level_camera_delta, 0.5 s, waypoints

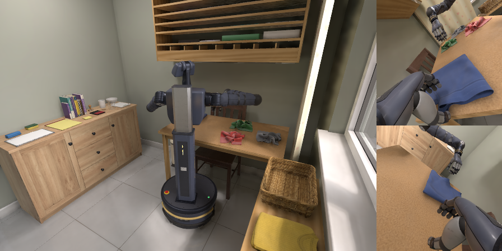R 261 604 1795, 0 100 0, -81 0 59, 59, tips 15 10 125, 21 84 126, 4 84 125, -13 85 122, -28 88 109. L -106 655 2033, 30 95 -6, -93 30 20, 58, tips 15 -10 125, 21 -83 125, 4 -84 125, -13 -84 121, -27 -87 110. Base. Camera 788, -1 39 92, 100 3 0

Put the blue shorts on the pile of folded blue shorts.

R475511556502492504502t500499500i500501500m500502500r500501500l500501500 L514474429497432514508t500504500i500497500m500497500r500497500l500498500 B500500500
